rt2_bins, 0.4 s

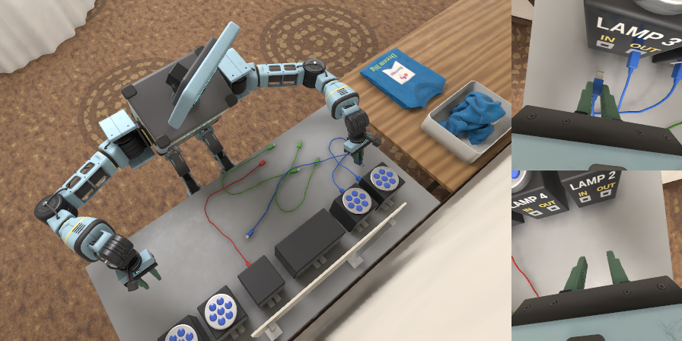R 545 -441 161, 34 0 -94, 0 -100 -1, 36. L 622 486 63, 35 0 -94, -1 -100 -1, 15. Base. Camera 917 -229 1233, -40 26 -88, 61 79 -4

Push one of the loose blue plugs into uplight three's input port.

0 128 128 128 128 128 128 172 135 130 126 129 128 129 255 128 128 128
